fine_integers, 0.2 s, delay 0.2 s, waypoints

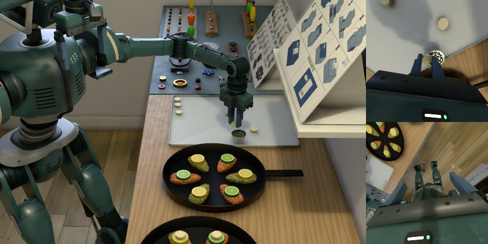R 346 -67 475, 0 0 -100, 0 -100 0, 110. L 438 466 69, 1 0 -100, 100 -10 1, 23. Base. Camera 1304 -783 1014, -56 63 -53, 75 66 -1
34578,-6677,47514,31409,0,5,11000,43846,46592,6860,23225,21038,28,2340,0,0,0

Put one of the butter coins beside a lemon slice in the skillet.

34599,-6700,47459,31409,1,3,11000,47088,37067,7264,23184,21119,13,2148,-20,15,-4
